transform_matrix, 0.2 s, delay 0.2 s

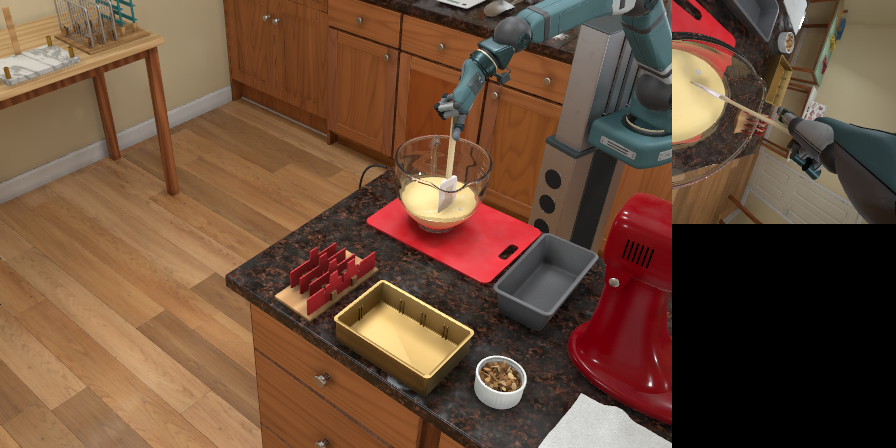R -28 -724 1217, -63 -52 -58, 73 -66 -20, 0, tips 66 95 79, 22 46 58, 5 45 53. Base. Camera 968 -1634 1915, -66 45 -60, 55 83 1
matrix: 0.273 0.727 -0.630 -0.028 0.546 -0.656 -0.520 -0.724 -0.792 -0.202 -0.576 1.217; gripper: 0.000; thumb: 0.066 0.095 0.079; index: 0.022 0.046 0.058; middle: 0.005 0.045 0.053
base: 0.000 0.000 0.000

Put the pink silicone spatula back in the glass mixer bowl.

matrix: 0.144 0.717 -0.682 -0.075 0.520 -0.642 -0.564 -0.741 -0.842 -0.273 -0.465 1.202; thumb: 0.065 0.095 0.080; index: 0.023 0.047 0.056; middle: 0.005 0.046 0.052
